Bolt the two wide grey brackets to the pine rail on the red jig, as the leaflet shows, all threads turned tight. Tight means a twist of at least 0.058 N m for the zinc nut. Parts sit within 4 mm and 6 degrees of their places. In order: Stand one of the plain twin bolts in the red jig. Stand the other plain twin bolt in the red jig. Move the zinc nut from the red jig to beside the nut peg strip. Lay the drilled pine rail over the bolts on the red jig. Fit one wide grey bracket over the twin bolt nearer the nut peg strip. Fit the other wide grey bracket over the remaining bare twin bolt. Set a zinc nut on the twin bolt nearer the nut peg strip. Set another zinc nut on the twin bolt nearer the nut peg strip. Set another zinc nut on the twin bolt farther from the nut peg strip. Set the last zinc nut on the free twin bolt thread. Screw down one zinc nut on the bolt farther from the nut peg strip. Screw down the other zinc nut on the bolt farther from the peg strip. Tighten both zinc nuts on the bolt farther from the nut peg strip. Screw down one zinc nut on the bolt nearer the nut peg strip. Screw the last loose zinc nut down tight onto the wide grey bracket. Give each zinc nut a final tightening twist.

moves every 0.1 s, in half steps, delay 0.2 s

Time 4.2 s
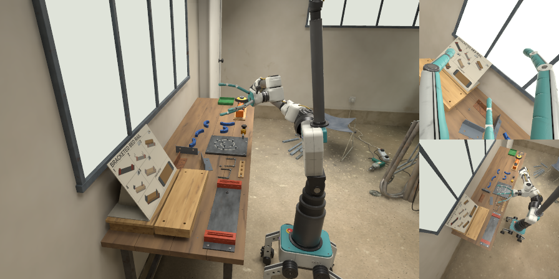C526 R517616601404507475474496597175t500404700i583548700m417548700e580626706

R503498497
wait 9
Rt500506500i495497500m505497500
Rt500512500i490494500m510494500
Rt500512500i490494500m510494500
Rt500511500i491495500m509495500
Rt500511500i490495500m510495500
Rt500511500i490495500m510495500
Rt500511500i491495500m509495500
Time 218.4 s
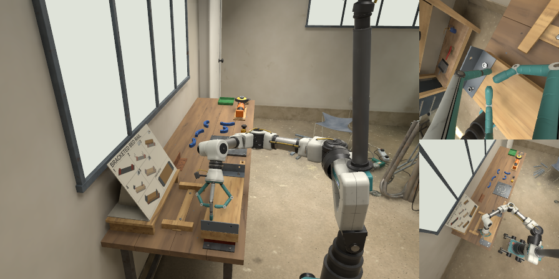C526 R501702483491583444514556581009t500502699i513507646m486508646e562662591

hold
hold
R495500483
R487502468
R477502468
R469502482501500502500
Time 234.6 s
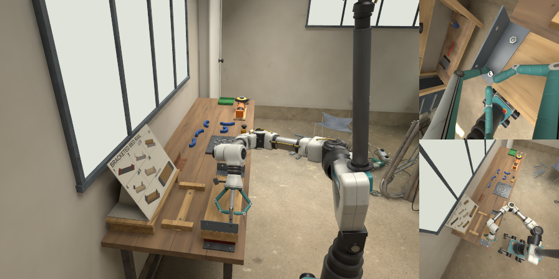C526 R519702475491582444513557581011t500496702i513507646m486508646e564662593

R535494527t500506497e529494534
R542496503t500501500e516494519
R541498479t500498501
R522500459
R503500454
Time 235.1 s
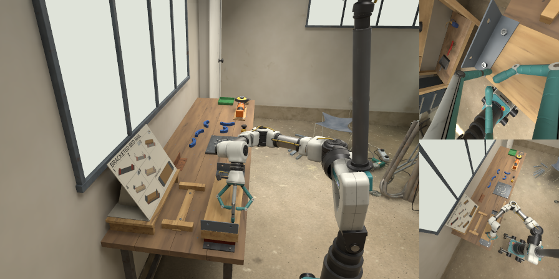C526 R524702479491582444513557581009t500501699i513507646m486508646e568662598

R483500464
R471500481
R468500500
R469498515
R480498530t500503499
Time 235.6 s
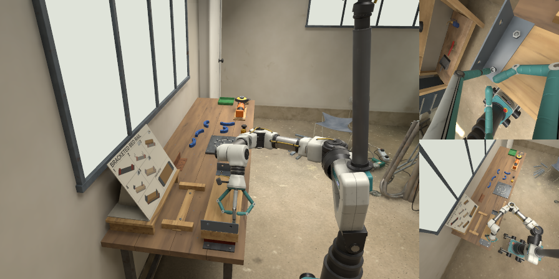C526 R521702473492583444513556582009t500498700i513507646m486508646e563662592

R494498539t500505498
R516496539t500506498
R533494528t500506498
R542494503t500501500
R541498479t500499500
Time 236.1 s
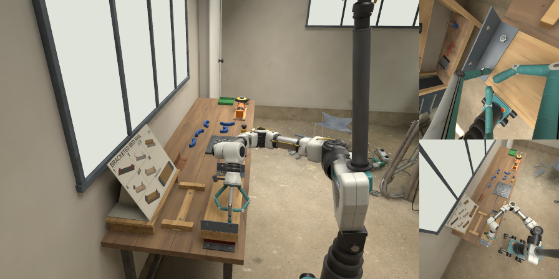C526 R521702480491582444513557581009t500501699i513507646m486508646e567662597

R529500475
hold
R506498493
hold
hold
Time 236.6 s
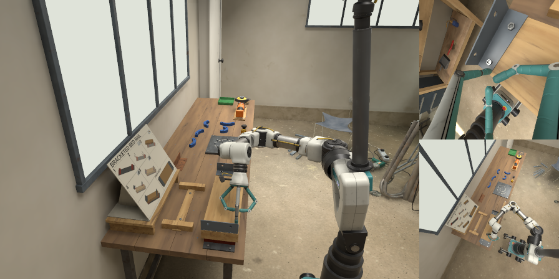C526 R526702478491583444513556581008t500500699i513507646m486508646e567662597

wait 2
R494500481
R488500464
R477500464
R468500480501502502500
R468498500
R470498516
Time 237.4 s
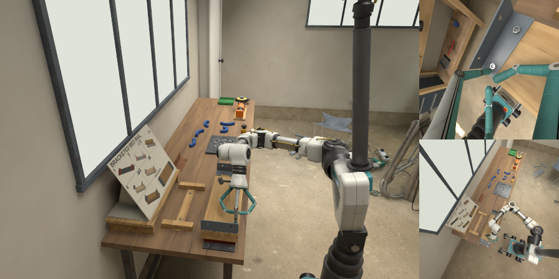C526 R523702473491583444513556582008t500500699i513507646m486508646e563662592

R481498529t500502500
R494498539e524500527
R515496537t500505499e528498532
R533494528t500506498e528496532
R542496503t500501499
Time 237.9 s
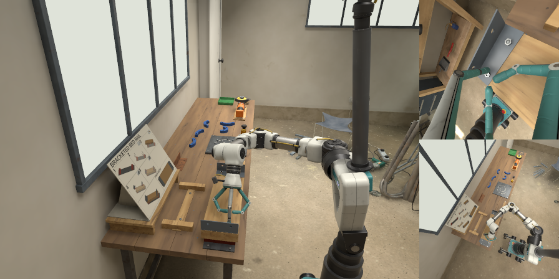C526 R518703478490583444514556581009t500498701i513507646m486508646e566662595

R540498477t500499500
R524500458
R503500454
R481502464
R469500482
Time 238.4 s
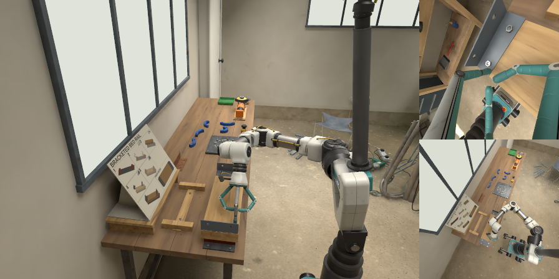C526 R525702477490582444513557581008t500500700i513507646m486508646e567661596

R468498502
R472498516
R481498529500500500500
R493498537t500504498
R515496537
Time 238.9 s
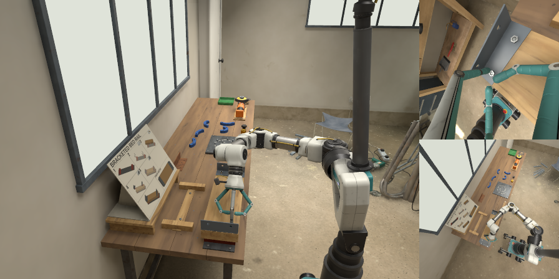C526 R519702474491583444513556581010t500496701i513507646m486508646e564662593

R533494528t500506498
R542494503t500501500
R540498477t500499501
R524500458
R503500454
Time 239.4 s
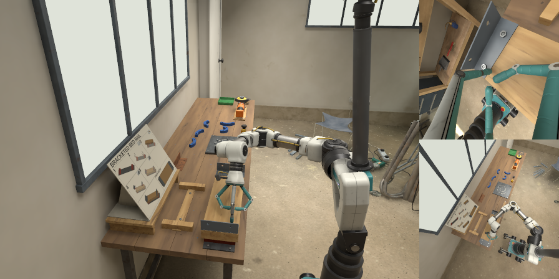C526 R522702480490582444514557581009t500502699i513507646m486508646e568662598

R481500464
R469500482
R466498501
R470498516
R481498529t500502499
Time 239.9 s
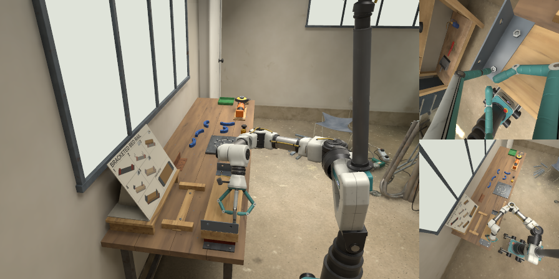C526 R522702473491583444514556582008t500500700i513507646m486508646e564662592

R495498536t500504498
R515496537
R533494528t500505498e529496534
R542496503t500501500
R540498477t500499500
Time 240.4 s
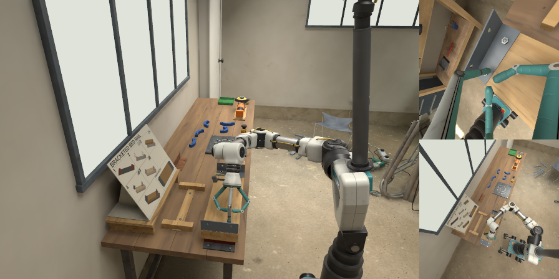C526 R520702479491582444513557581008t500501699i513507646m486508646e567662597

R524500458
R503500454
R481500464
R469500482
R468500502
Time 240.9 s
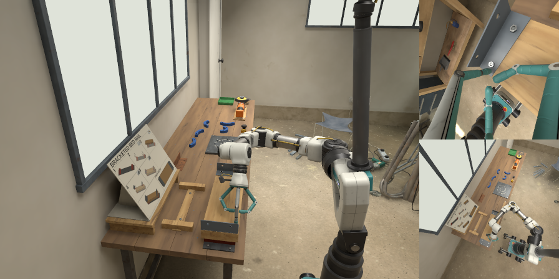C526 R525702474491583444513556581008t500500699i513507646m486508646e564661593

R472498516t500501500
R481498529
R493498537t500504499
R515498537t500506499
R533496528t500506498
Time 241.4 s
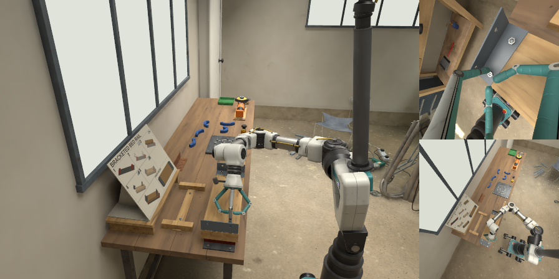C526 R518702476491582444514557581010t500496701i513507646m486508646e565662594

R542496503t500501500
R542498481t500499500
R529500475
R515498483t500499500
hold
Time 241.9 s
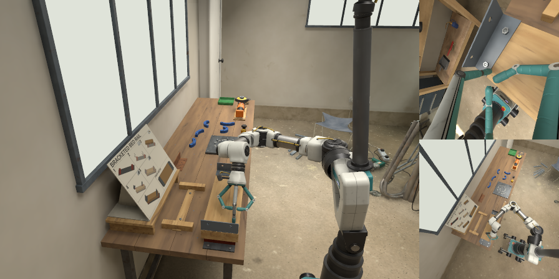C526 R524702479490582444514557581009t500501700i513507646m486508646e568662597

hold
hold
R496500489500490500500
R490504480500480500500
R484506481500482500500
R478506489
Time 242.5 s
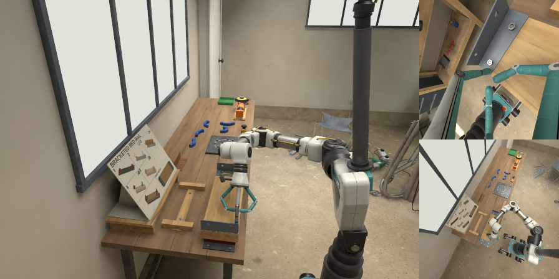C526 R526702477492583444511557582008t500500700i513507646m486508646e566663595

R480502497
R480502499
R482502499
R484500498
hold
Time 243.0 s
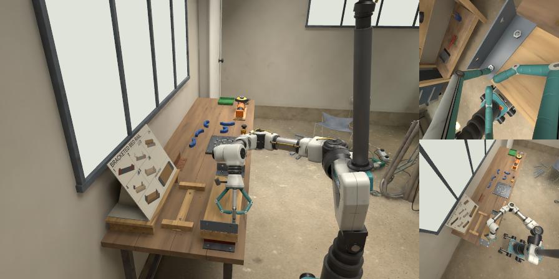C526 R523703475497582444506557582008t500500700i513507646m486508646e564664592

hold
hold
hold
Rt500507498
R501498502t500508497
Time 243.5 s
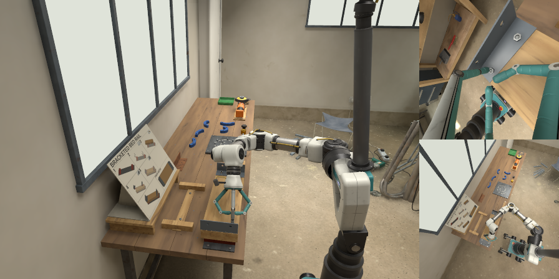C526 R521703474496582443506557582011t500495701i513507646m486508646e563664592

R502496495t500509497
R504492488t500510497
R505492481t500510496
R506492478e492490490
R514494486
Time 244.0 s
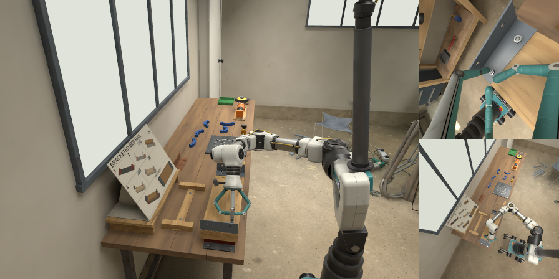C526 R521703473496582443506557582008t500500700i513507646m486508646e563664591

R521494498
R523498510t500498501
R519498516t500496502
R513498521t500495502
R508498520
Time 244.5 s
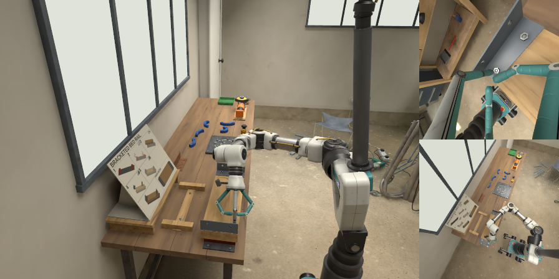C526 R524702472496582444506557582010t500504698i513507646m486508646e564662592

R504498516
hold
hold
hold
R499500487
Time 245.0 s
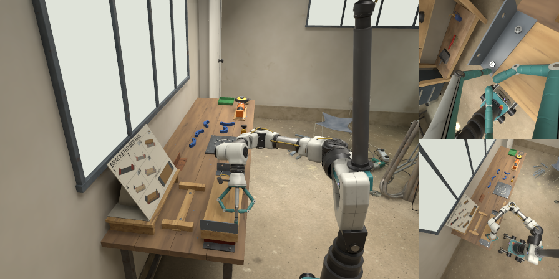C526 R525702476496582444506557582008t500500699i513507646m486508646e565662595

R494502481
R483502479
R471500488
R466500501
R468498513
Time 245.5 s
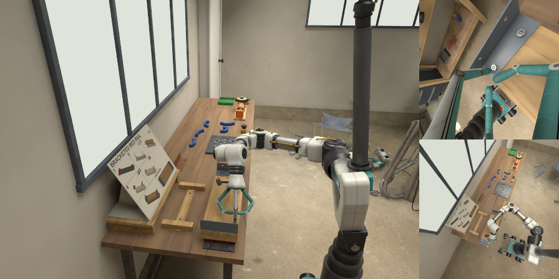C526 R522703473496583444506557582008t500500699i513507646m486508646e563663592

R476498527500500500500
R490498539t500505499
R511498539t500506498
R530496531t500507498
R542496507t500502499
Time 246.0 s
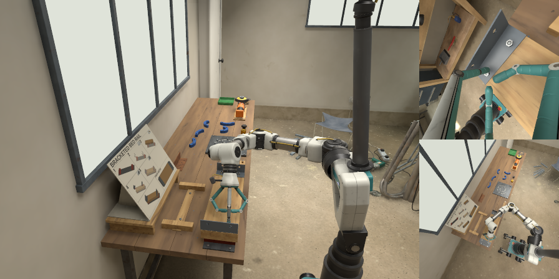C526 R518703479496582443506557582008t500500700i513507646m486508646e565663594

R543496483t500499500
R527500461
R507500452
R484500461
R471500477
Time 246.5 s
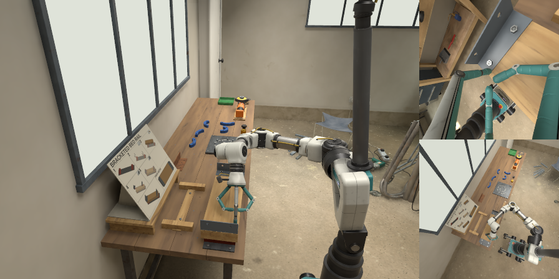C526 R525702476496582444506557582008t500500699i513507646m486508646e565663594

R467498498
R468498513
R477498529
R490500539t500505499
R511498539t500506498e526496533
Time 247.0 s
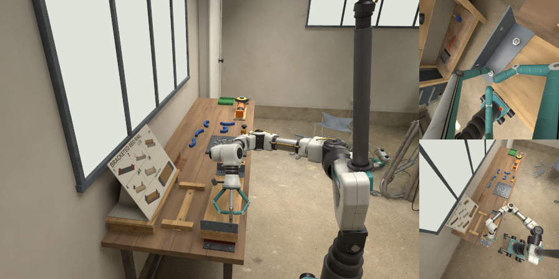C526 R518702475496582443506557582010t500496701i513507646m486508646e563664591

R532498530
R542494507t500501499
R543498485t500499500
R530500477
Rt500499501
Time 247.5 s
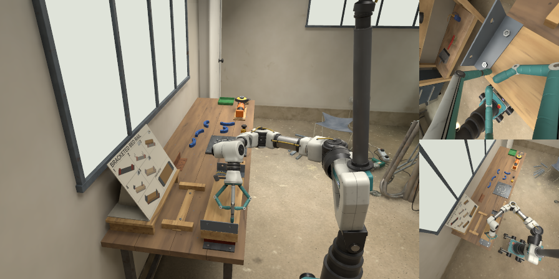C526 R524702480496582443506557582008t500501699i513507646m486508646e567663597

R506498493
hold
hold
R502500488502516499500
R502500478502534499500
R503500471503546501500
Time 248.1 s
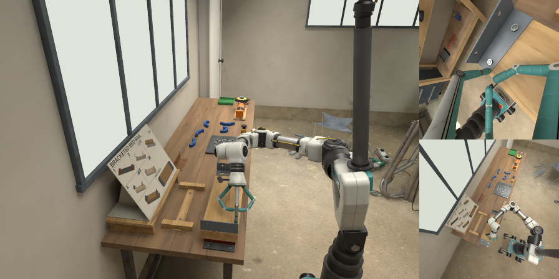C526 R525702478495583444508556582008t500500700i513507646m486508646e567662596

R501500471501548502500
R496502484501534502500
R488504496
R483504507
R482502509
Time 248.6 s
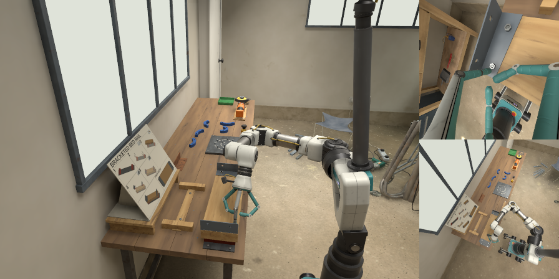C526 R524703474480583448530556577008t500500700i513507646m486508646e565658595

R483502507500500500500
Rt500501499
R484502504
Rt500501499
Rt500502500
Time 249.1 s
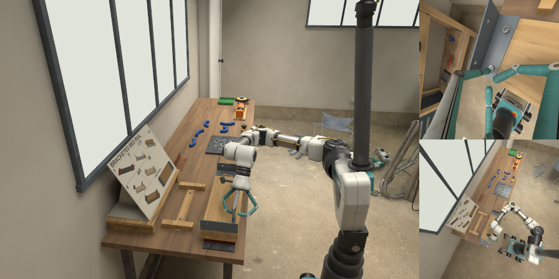C526 R523703474480583447530556577008t500499699i513507646m486508646e565659595

Rt500502500
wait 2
R483502507
R481502506
R480502504
R479502502
hold
R479502502
R477502503
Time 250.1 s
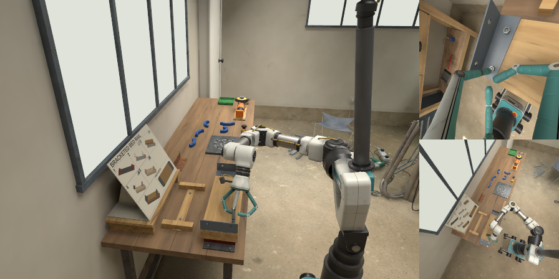C526 R522703474481583447530556577009t500501699i513507646m486508646e565659594

R477502503
R479502502t500501500
R495500498
R500498494t500505498
R500494494t500505498
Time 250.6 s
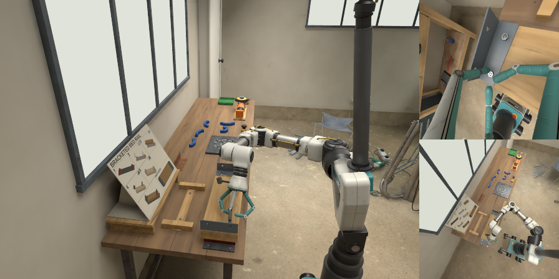C526 R519703474480583448530556577010t500497701i513507646m486508646e564659593

R500486494
R502480495t500504499
R517480493t500503499
R529488493t500502499
R527494493t500498500
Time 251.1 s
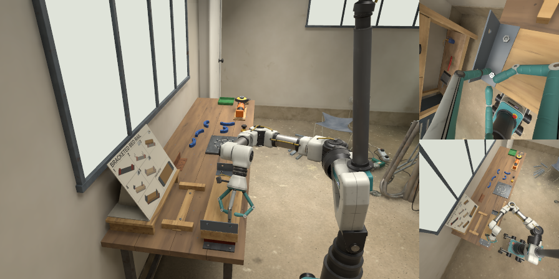C526 R519701473479583448530556577009t500502699i513507646m486508646e563658592

R516496496
hold
Rt500499501
hold
R501494497
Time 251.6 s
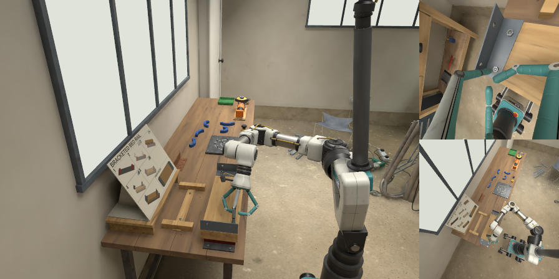C526 R522700472479583448530556577008t500500700i513507646m486508646e564657593

R501466497
R496436500500498500500
R469414508500490500500
R441418519500482500500
R413456531500474500500
R406506534500472500500
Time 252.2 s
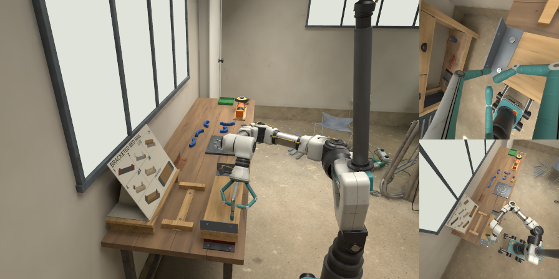C526 R520690473481583447528556578008t500500700i513507646m486508646e563653592

R425556528500476500500e494544490
R449582518498484501500e501550497
R476582510
R491562504
R499536498
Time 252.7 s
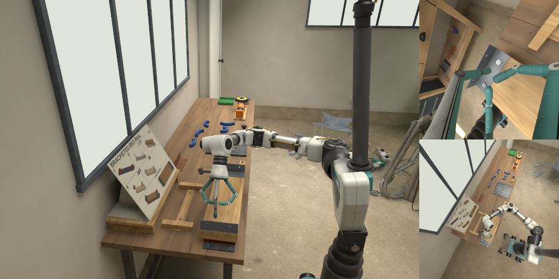C526 R504696479491583444514557581008t500500700i513507646m486508646e561658589

hold
hold
hold
R497500497502486499500
R491502495502474499500
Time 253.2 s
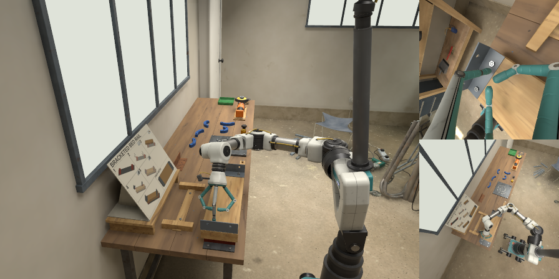C526 R503702479491582444514557581008t500500700i513507646m486508646e562662589

R483504494500476500500
R479504496
R478502500501496502500
R480500499
R482500499
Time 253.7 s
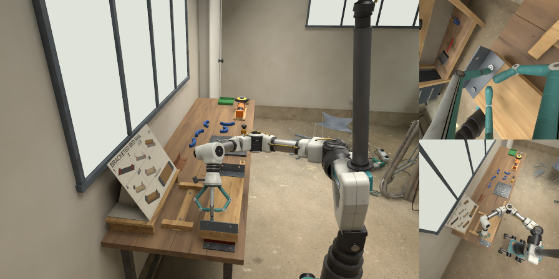C526 R501703479498582443503557582008t500500700i513507646m486508646e559664585

R482500499t500501499
hold
hold
R485500500
hold
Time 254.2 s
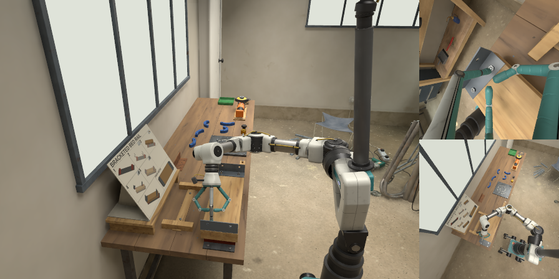C526 R500703479499583444503556583008t500500699i513507646m486508646e558664584

hold
R483500500t500499501
R482500499
R481500497
R483500496
R492498497t500506498
R501498497t500507498
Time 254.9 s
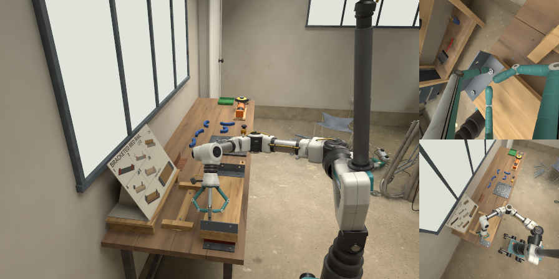C526 R498703477498583444503556583011t500495702i513507646m486508646e557663583

R503498497t500507498
R503498497t500507497
R502498495t500507497
R501498493t500507497
R501496493t500507497
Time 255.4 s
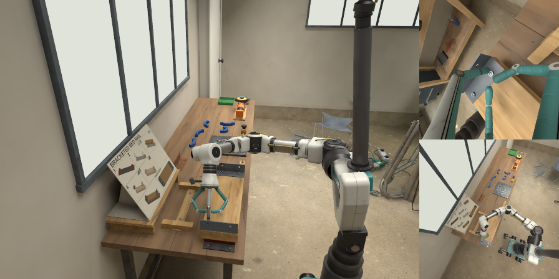C526 R498703477498583444503556583009t500498700i513507646m486508646e557663582

R501492493
R502486495
R503480497
R516480502t500503499
R526486507
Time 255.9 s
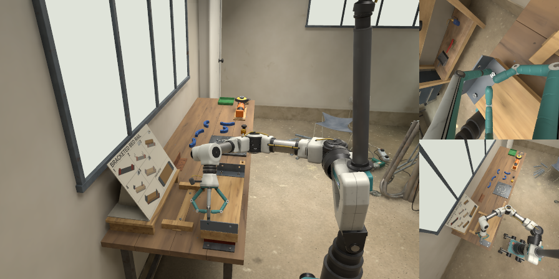C526 R497701476497583444503556583009t500503698i513507646m486508646e556662581

R526494507t500497501
Rt500496502
Rt500496502
hold
hold
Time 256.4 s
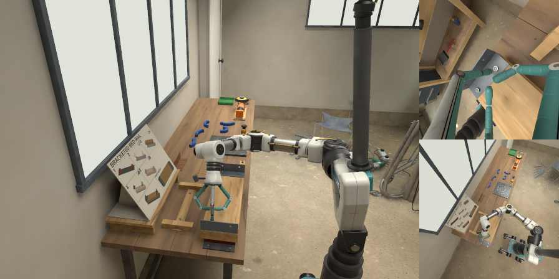C526 R501700477497583444503556583008t500501700i513507646m486508646e558662584

R505502496502524499500
R510508494502548499500
R514510492500564500500
R514510492498564501500
R502510499498546501500
R490508508
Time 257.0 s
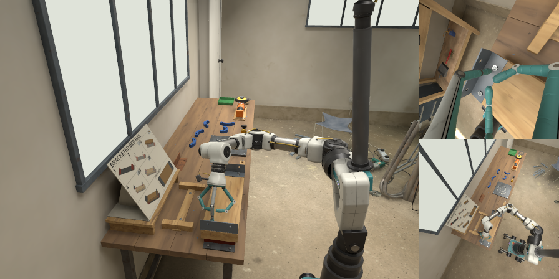C526 R501702477483583447526556579008t500500700i513507646m486508646e561660589

R484504513
R484502513
R483500511
R482500509t500502499
hold
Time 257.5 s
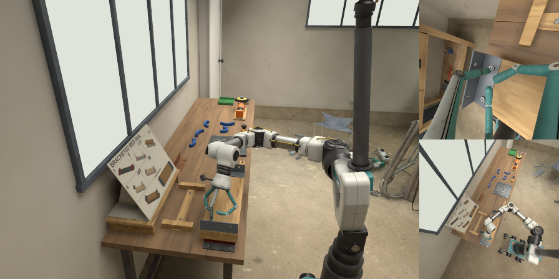C526 R500703478475583449537556574010t500497701i513507646m486508646e562659590

Rt500508497
Rt500510496
Rt500511495
Rt500512495
R503496501t500513495
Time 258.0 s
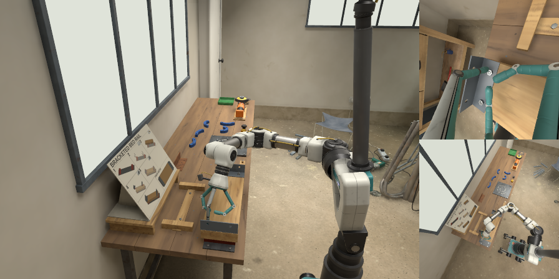C526 R498703478475582449537557574012t500493702i513507646m486508646e562659590

R502494495t500514495
R499490487t500515494
R495490483t500515494
R495492483
R507494486
